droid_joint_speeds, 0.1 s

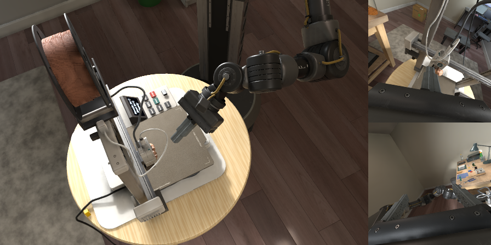R joints 93 52 -40 143 -44 -3 -35, 382 -80 621, 34 94 -7, 91 -34 -24, 110. L joints 52 26 -41 99 -56 -40 -93, 674 98 247, 67 -48 -56, -52 -85 12, 0. Torso joints 826. Camera 990 288 1008, -42 -22 -88, -33 94 -7

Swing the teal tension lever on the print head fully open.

[0.01, -0.01, 0.00, 0.00, -0.01, -0.01, 0.01, 0.00, 0.00, -0.02, -0.01, -0.03, 0.03, 0.00, -0.04, 1.00, 0.000]
